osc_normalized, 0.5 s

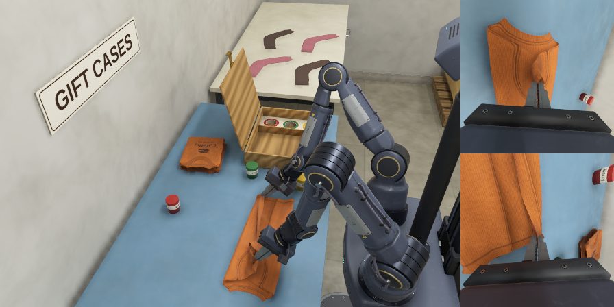R 478 -209 33, 60 0 -80, 80 -6 60, 2. L 440 107 57, 58 0 -82, 82 -6 57, 3. Base. Camera 280 912 1113, 22 -76 -61, -97 -25 -5

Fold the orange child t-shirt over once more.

[-0.018, 0.002, -0.039, 0.004, -0.130, -0.001, 1.00, -0.047, -0.002, -0.146, 0.005, -0.119, 0.002, 0.91, 0.000, 0.000, 0.000]
